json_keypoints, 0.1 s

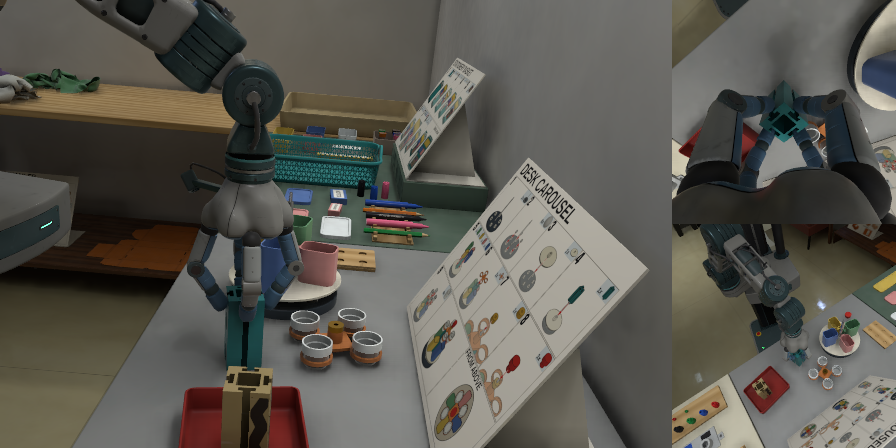R 525 21 94, 0 0 -100, 88 47 0, 41, tips 0 -30 158, 30 0 158, 0 30 158, -30 0 158. Camera 808 -699 470, -22 92 -33, 96 26 8
{"arm": {"points": [524.5, 20.6, 214.4, 498.0, 6.7, 94.3, 551.7, 35.3, 94.6], "thumb": [0.0, -30.0, 157.6], "index": [29.8, 0.0, 157.6], "middle": [0.0, 29.8, 157.6], "ring": [-29.9, 0.0, 157.7]}}

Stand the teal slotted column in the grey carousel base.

{"arm": {"points": [524.5, 20.7, 215.2, 505.2, 10.6, 95.2, 544.6, 31.5, 95.3], "thumb": [0.0, -21.5, 154.1], "index": [15.8, 0.0, 152.1], "middle": [0.0, 15.8, 152.1], "ring": [-15.9, 0.0, 152.2]}}
